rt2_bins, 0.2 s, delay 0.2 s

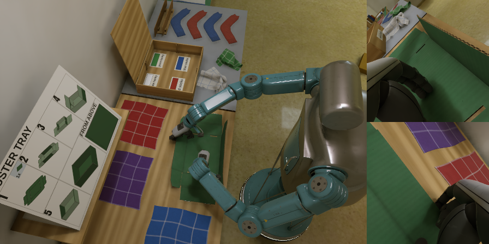R 636 2 22, -19 -7 -98, 93 32 -20, 28, tips 16 18 107, 16 78 109, 6 43 74. L 508 110 17, 1 0 -100, -8 100 0, 57, tips 15 -11 125, 21 -83 125, 4 -83 125. Base. Camera 467 628 1256, 13 -50 -85, -97 -25 0

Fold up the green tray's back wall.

0 124 129 133 128 127 127 192 128 128 128 128 127 127 128 128 128 128 128 128 128 128 128 143 128 128 128 128 128 128 128 128 128 128 128 128
